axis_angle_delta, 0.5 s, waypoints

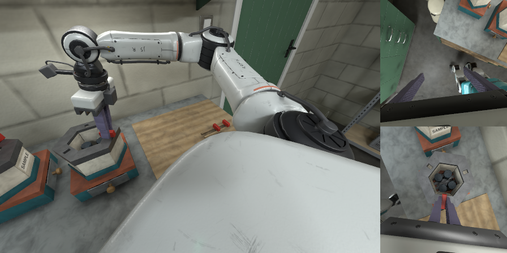R 509 -249 1024, 16 9 -98, 50 -87 0, 13. L 347 310 1255, 0 0 -100, 0 -100 0, 128. Base. Head -62 41. Camera 109 -74 1350, 35 -66 -66, -88 -47 0

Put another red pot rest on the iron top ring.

right position: 0.0 0.0 0.5; rotation: 0.02 0.38 -0.93 0.1; gripper: 2.4
left position: 0.0 0.0 0.0
base: 0.0 0.0 0.0
